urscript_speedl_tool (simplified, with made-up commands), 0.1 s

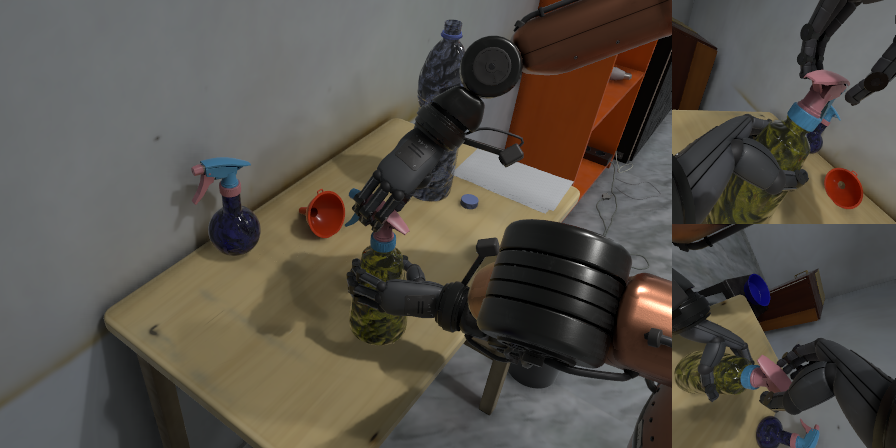R 78 482 611, -25 94 22, -66 0 -75, 38, tips 13 14 105, 18 64 105, 4 64 105, -11 65 102. L 72 582 625, -39 17 91, 92 0 39, 45, tips 12 -12 104, 18 -68 105, 4 -71 104, -10 -76 102. Camera 1421, 2 63 77, 100 -3 0

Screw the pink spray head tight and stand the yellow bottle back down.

right: speedl(in_tool([0.000, 0.000, 0.000, 0.00, 0.00, 0.00]), a=5)
right: rq_move(164)
right: set_thumb([0.000, 0.019, 0.000])
right: set_index([0.000, -0.020, 0.000])
right: set_middle([0.000, -0.020, 0.000])
right: set_ring([0.000, -0.020, 0.000])
left: speedl(in_tool([0.000, 0.000, 0.000, 0.00, 0.00, 0.00]), a=5)
left: rq_move(158)
left: set_thumb([0.000, 0.000, 0.000])
left: set_index([0.000, 0.000, 0.000])
left: set_middle([0.000, 0.000, 0.000])
left: set_ring([0.000, 0.000, 0.000])
